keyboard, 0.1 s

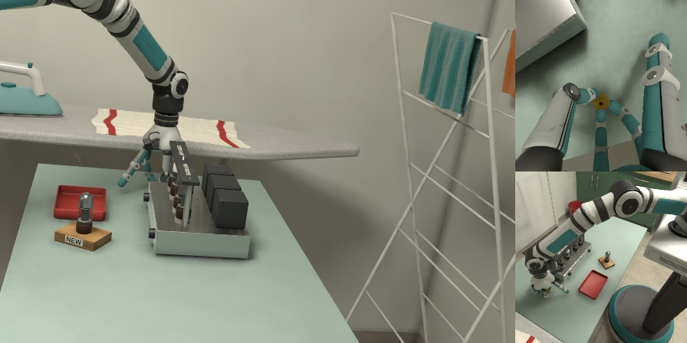R -167 580 1773, 0 100 -1, -34 0 94, 21, tips 0 -19 146, 100 -33 140, 11 15 146, -10 14 146, -95 -30 144. Camera 603, 4 28 96, 99 -14 0

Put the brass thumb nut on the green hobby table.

> f3 x15 ring 0 0 1
